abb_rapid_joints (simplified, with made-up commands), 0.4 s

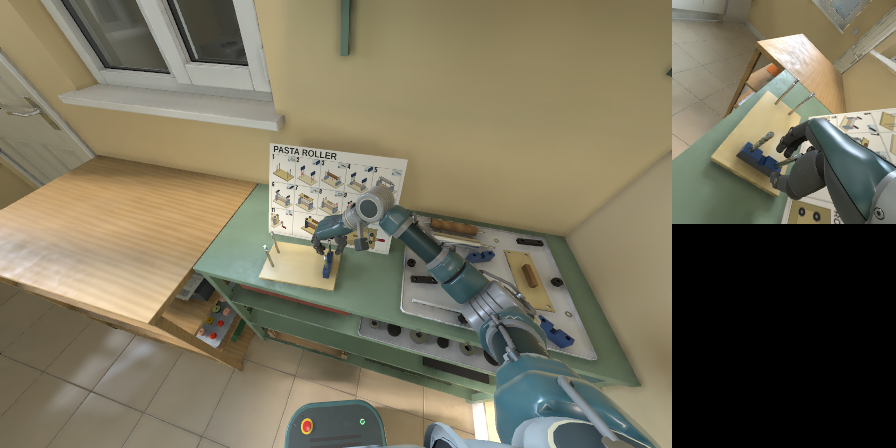R joints 41 30 -44 100 69 -75 -31, 510 -12 75, 1 1 -100, 23 97 2, 29, tips 15 25 124, 24 68 126, 7 68 126, -10 40 66, -21 39 60. Torso joints 721. Base. Head -3 48. Camera 132 -8 620, 66 -4 -75, -6 -100 0
MoveAbsJ [40.7,30.3,-43.9,99.6,68.7,-75.1,-30.9], v10, fine, tool0;
g_MoveTo 28.6;
Set_thumb [15.0,24.8,124.4];
Set_index [23.8,68.4,125.6];
Set_middle [6.5,68.5,125.6];
Set_ring [-10.1,40.3,66.5];
Set_little [-21.2,38.9,59.6];
Set_torso [721.4];
Set_base [0.0,0.0,0.0];
Set_head [-3.5,48.4];

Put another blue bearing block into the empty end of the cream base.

MoveAbsJ [43.1,37.4,-38.0,106.4,77.6,-82.3,-27.6], v200, fine, tool0;
g_MoveTo 32.5;
Set_thumb [15.0,22.8,124.4];
Set_index [23.8,70.4,125.6];
Set_middle [6.5,70.5,125.6];
Set_ring [-10.2,40.4,66.7];
Set_little [-21.2,38.9,59.8];
Set_base [0.0,0.1,0.1];
